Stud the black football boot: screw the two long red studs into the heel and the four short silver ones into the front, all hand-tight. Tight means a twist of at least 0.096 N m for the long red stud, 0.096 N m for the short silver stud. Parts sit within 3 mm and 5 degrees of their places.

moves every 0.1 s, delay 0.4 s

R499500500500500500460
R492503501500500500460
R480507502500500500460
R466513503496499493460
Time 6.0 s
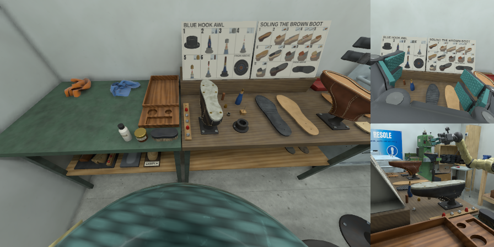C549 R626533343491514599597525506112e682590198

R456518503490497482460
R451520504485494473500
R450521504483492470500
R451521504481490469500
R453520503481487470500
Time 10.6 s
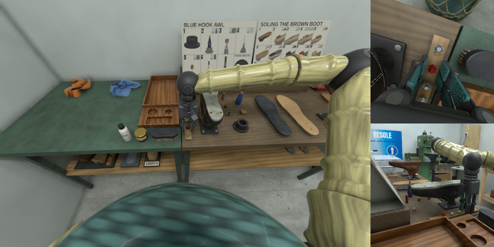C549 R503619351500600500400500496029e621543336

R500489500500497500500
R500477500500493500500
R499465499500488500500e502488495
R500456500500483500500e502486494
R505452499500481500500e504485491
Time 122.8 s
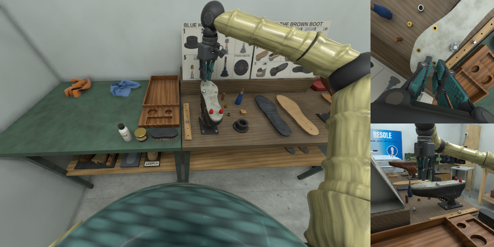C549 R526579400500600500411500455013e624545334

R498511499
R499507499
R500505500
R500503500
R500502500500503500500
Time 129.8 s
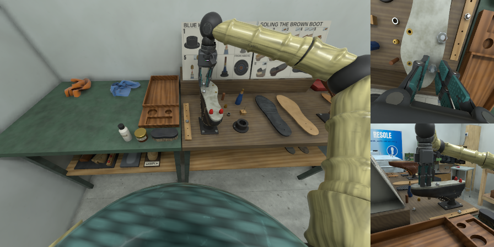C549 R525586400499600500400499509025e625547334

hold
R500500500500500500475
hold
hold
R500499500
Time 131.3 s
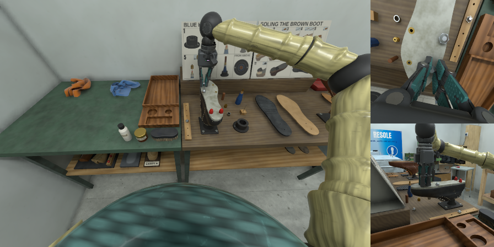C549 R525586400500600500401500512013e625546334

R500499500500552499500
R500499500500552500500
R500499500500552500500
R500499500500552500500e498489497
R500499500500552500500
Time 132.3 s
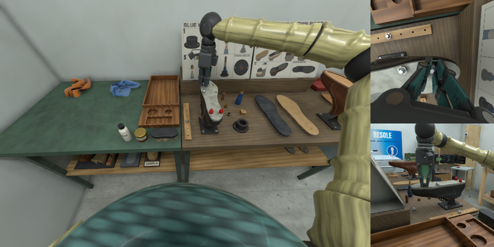C549 R525586400500600500549500587013e624534331

R500500500500552499500
R500500500500552499500
R500500500500552499500
R500500500500552500500e495485495
R500500500500552499500
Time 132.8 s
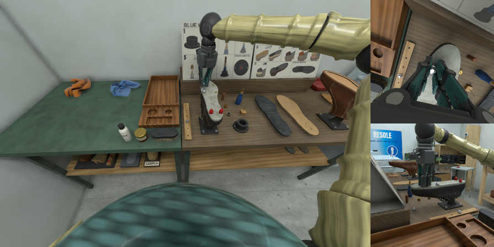C549 R525587400500600500600500506013e622526328

R500500500500552499500
R500500500500552499500e492483494
R500500500500547499500
R500500500500537500500
R500500500500524500515
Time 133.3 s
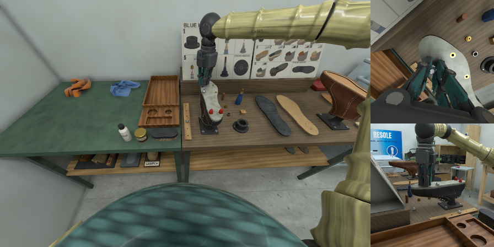C549 R524587400500600500559500419013e619517325

R500500500500510499512
R500499500500502500500
R500498500500500500500
R500499500500488500500
R499500500500467500500
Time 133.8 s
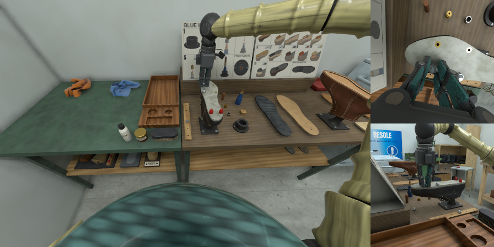C549 R525587400500600500495500400027e616509322

R500500500500452500500
R500501500500448500500e509521508
R499500500500448500500
R499500500500448500500
R500500499500448500500
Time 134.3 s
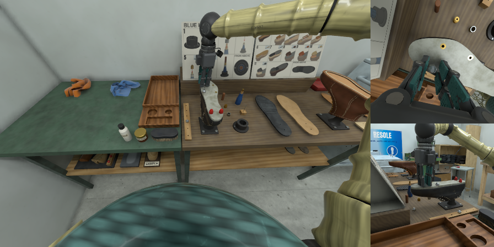C549 R525586400500600500527500404025e617511323

R500500500500448500500e506519506
R500500500500448500500
R500501500500448500500
R499500499499448500500
R499500500500448500500
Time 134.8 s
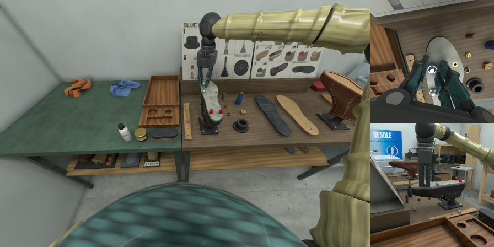C549 R525586400500600500596500471025e621521327

R500500500500448500500e504516505
R500500500500448500500
R500500500500448500500
R499500500500448500500
R500500500499448500500e501514505
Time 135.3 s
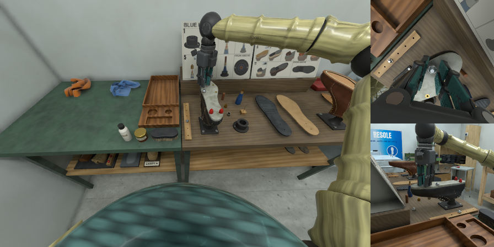C549 R525586400500600500582500557025e623529329

R500500500499448500500
R499501500500448500500
R499500499500448500500
R499499499500449500500e501514504
R500500500500450500500
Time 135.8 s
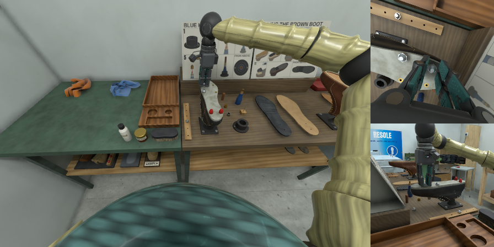C549 R525586400500600500497500600025e624537332

R500500500500451500500
R499500500500451500500
R499499500500450500500
R500500500500452500500e500511503
R500501500500459500500
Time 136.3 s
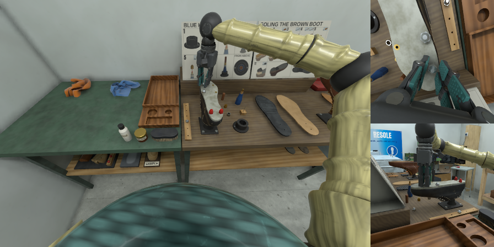C549 R525587400500600500411500545025e625544333

R500500500500468500500
R499499500500482499500
hold
hold
R500500499500500500475
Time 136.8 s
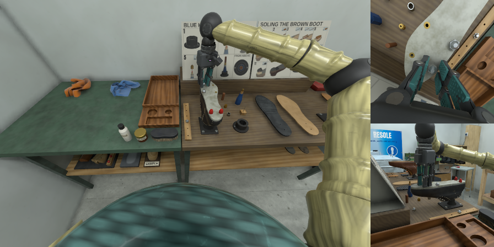C549 R525587400500600500408500462025e625549335

R500500499
R500500500
hold
hold
hold
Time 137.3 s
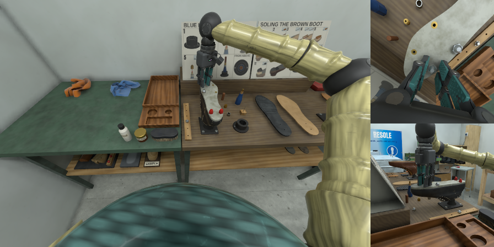C549 R525587400500600500412500452021e625549335

R500500500500522500500
R500500500500543500500
R500500500500549500500e500493498
R500500500500549500500
R500500500500550500500
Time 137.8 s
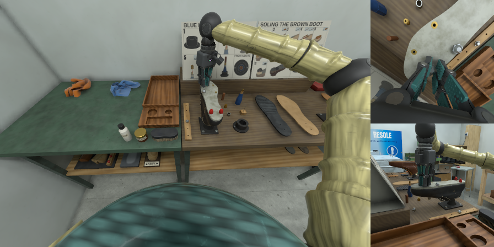C549 R525587400500600500410500457013e625549335

R500500500501550500500e501492497
R500500500501550500500
R500500500500551500500
R500500500500552500500
R500500500500552500500e499490497
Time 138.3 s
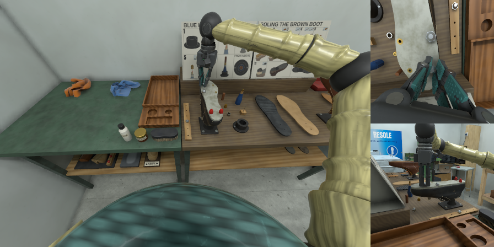C549 R525587400500600500412500547013e625544334

R500500500500552499500
R500500500500552499500
R500500500500552500500e498489497
R500500500500552500500
R500500500500552500500
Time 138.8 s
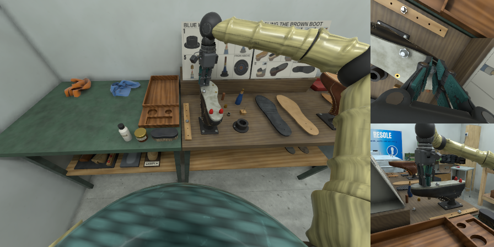C549 R525587400500600500480500598013e625539332

R500500500500553499500
R500500500500553499500e497487496
R500500500500552500500
R500500500500552500500
R500500500500552499500
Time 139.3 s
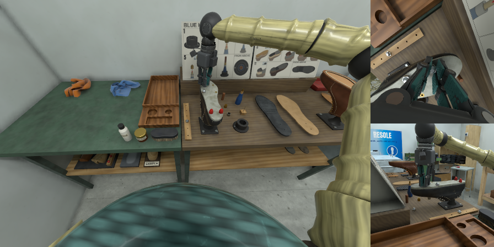C549 R525586400500600500578500562013e623531330

R500500500500552499500e495485495
R500500500500552500500
R500500500500552499500
R500500500500552499500
R500500500500552499500e493484495
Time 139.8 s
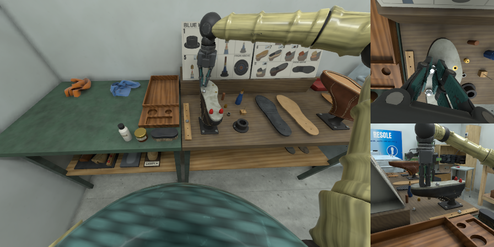C549 R525586400500600500595500468013e621523327

R500500500500547499500
R500500500500538500500
R500500500500525499515
R500500500500511499512
hold
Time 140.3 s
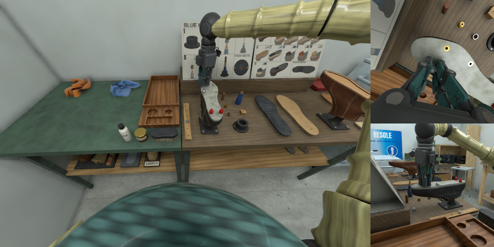C549 R525587400500600500525500403013e618514324

hold
R500499500500488500500
R500500500500467500500
R500501500500452500500
R499500500500448500500e509521508
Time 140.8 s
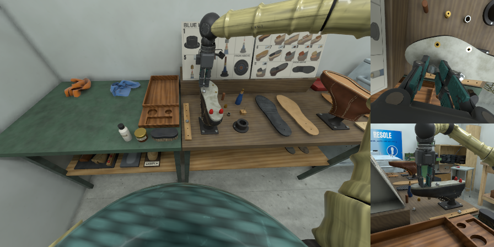C549 R525587400500600500495500400025e616510323

R499500500500448500500
R500500500500448500500
R500500500499448500500
R499500499499448500500
R499501500500448500500e506518505
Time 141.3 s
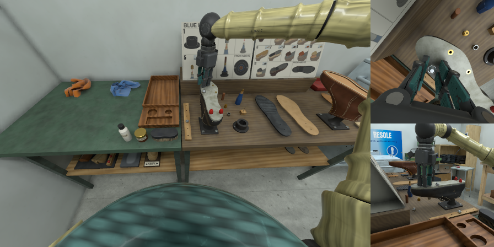C549 R525587400500600500563500422025e619517325

R500500500500448501500
R500500500500448500500
R500500500500448500500
R499500499500448500500e503516505
R500500500500448500500
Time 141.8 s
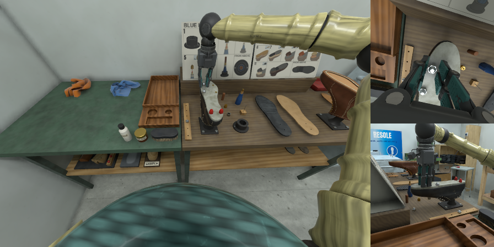C549 R525587400500600500599500510025e622525328

R500500500500448500500
R499499500500448500500
R499500500500448500500e501514505
R500500500499448500500
R500501500499448500500
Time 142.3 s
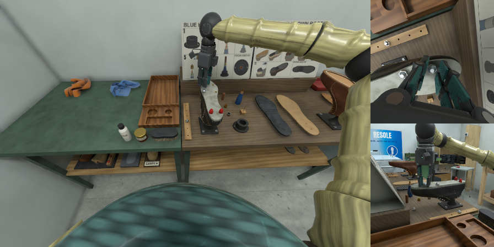C549 R525586400500600500545500589025e624534330

R499500500500449500500
R499500500500449500500e500512504
R500500499500450500500
R500500500500451500500
R499500500500450500500
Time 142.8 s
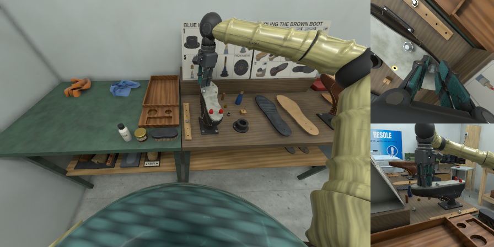C549 R525587400500600500459500591025e625540332

R499500500500450500500e500511503
R500500499500452500500
R500500500500458500500
R499499500500467500500
R499500500500482500500
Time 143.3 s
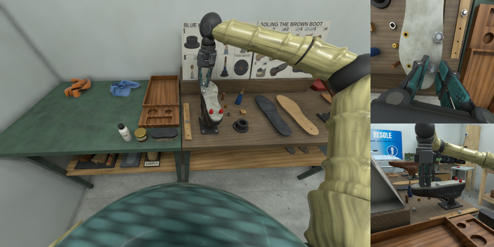C549 R525587400500600500402500518025e625546334

hold
hold
R500500499500500500475
hold
hold
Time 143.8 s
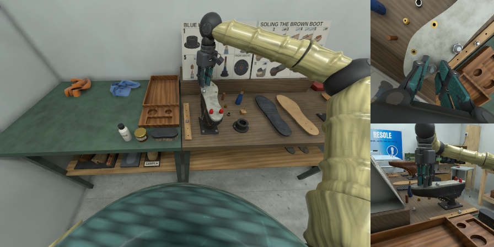C549 R525587400500600500412500452025e625549335

hold
hold
hold
R500499500500521499500e500500500
R500500500500542499500
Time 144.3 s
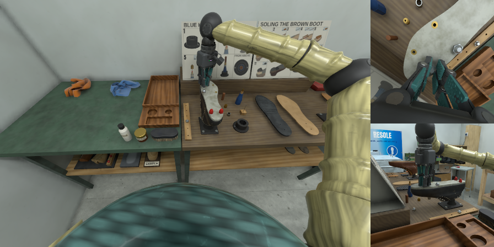C549 R525587400500600500412500452013e625549335

R500500500500549500500
R500500500500550500500
R500500500500550499500
R500500500500550499500e499491498
R500500500500550500500
R500500500500550500500
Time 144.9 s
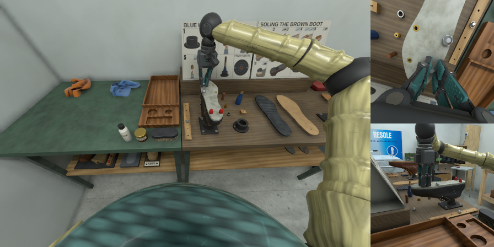C549 R525587400500600500400500500013e625547335

R500500500500550499500e499490497
R500500500500551499500
R500500500500552500500
R500500500500552500500e499489497
R500500500500552499500
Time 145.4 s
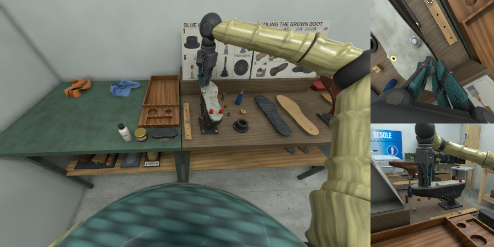C549 R525587400500600500443500582013e625541333

R500500500500552499500
R500500500500552500500e498488496
R500500500500552500500
R500500500500552499500
R500500500500552499500e497487496
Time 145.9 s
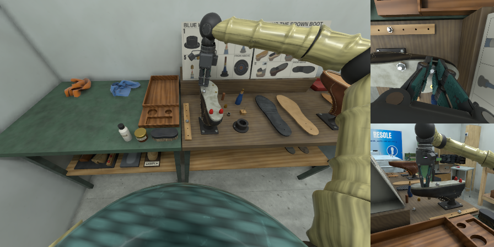C549 R525587400500600500537500593013e624535331

R500500500500552499500
R500500500500553499500
R500500500500553499500
R500500500500552499500e495485495
R500500500500552499500
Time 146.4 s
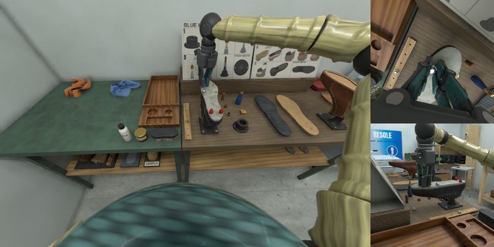C549 R525587400500600500598500520013e623528329

R500500500500552499500
R500500500500552499500
R500500500500548499500e493485495
R500500500500539499500
R500500500500527500514
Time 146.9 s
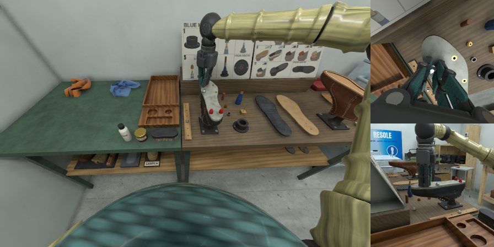C549 R525587400500600500570500428013e620519326

R500500500500513500512
hold
hold
R500499500500490499500
R500499500500469500500
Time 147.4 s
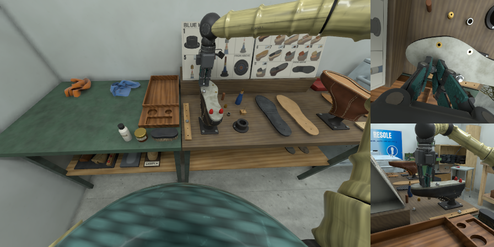C549 R525587400500600501498501400013e617511323

R499500500500453500500
R500501500500448500500
R499500499500448500500e508520507
R500499500500448500500
R501500500500448500500
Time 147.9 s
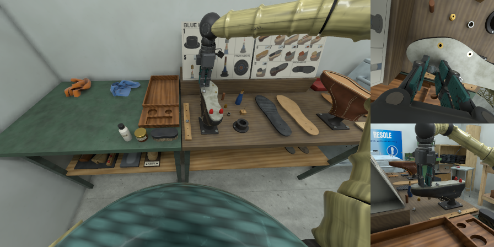C549 R525587400500600500516500401025e618513324

R499500500500448500500
R499500500500448500500e504518507
R499500500500448500500
R500501500500448500500
R500500499500448500500
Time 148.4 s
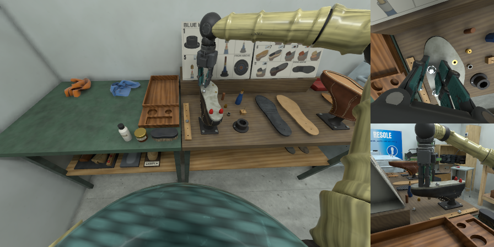C549 R525587400500600500592500460025e621522327

R500500500500448500500
R500500500499448500500e502516505
R500500500499448500500
R499500500500448500500
R499499500500448500500
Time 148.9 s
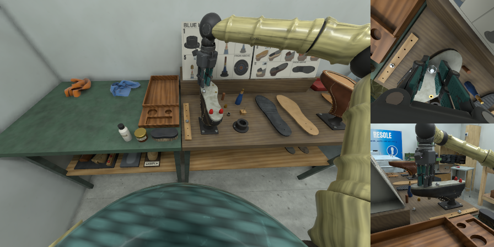C549 R525587400500600500589500546025e623531330

R499500500500448500500e501514505
R500501500500448500500
R500501500500448500500
R499500499500449500500
R499499500500450500500
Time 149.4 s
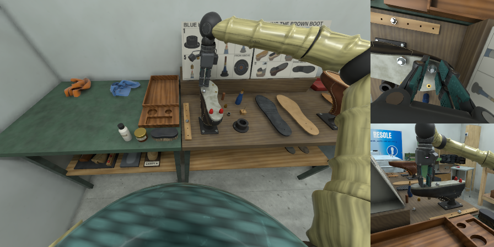C549 R525586400500600500509500600025e624537332

R500500500500451500500e499511504
R500500500500451500500
R500500500500450500500
R500500500500451500500e500511503
R499500500500458500500
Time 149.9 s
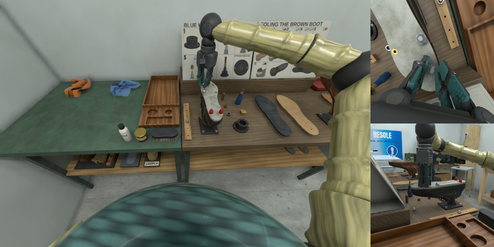C549 R525587400500600500416500555025e625544333

R499500500500468499500
R499500499500482499500
R500500499500494500500
hold
R500500500500500500475
